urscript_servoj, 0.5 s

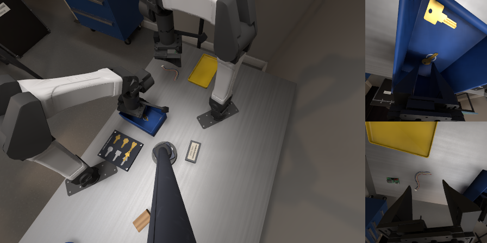R joints 21 7 93 80 91 -40, 324 -235 140, 0 -2 -100, -87 49 -2, 75. L joints 63 16 109 60 105 109, 210 16 18, 19 19 -96, -72 70 0, 28. Camera -110 -25 619, 32 -16 -93, -45 -89 0
servoj([0.3625, 0.1266, 1.6178, 1.4028, 1.5953, -0.6978]) # right
rq_move(2) # right
servoj([1.0942, 0.2815, 1.8967, 1.0517, 1.8287, 1.9049]) # left
rq_move(160) # left

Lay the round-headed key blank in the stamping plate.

servoj([1.1005, 0.2854, 1.8967, 1.0467, 1.8381, 1.8960]) # left
rq_move(205) # left
